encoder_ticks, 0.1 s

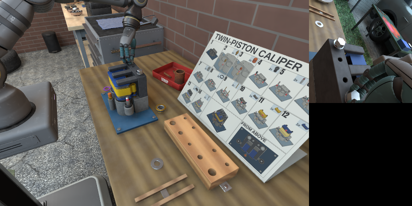R joints -33 50 -35 62 5 106 144, 485 51 176, 0 0 -100, -79 -61 0, 10, tips 13 27 104, 21 49 106, 5 50 106. Torso joints 592. Base. Camera 305 -563 457, 32 72 -62, 90 -43 -3
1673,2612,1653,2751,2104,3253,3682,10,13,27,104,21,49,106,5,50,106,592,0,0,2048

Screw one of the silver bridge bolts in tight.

1674,2614,1654,2749,2105,3255,3683,0,18,43,99,18,38,102,4,39,101,592,0,0,2048
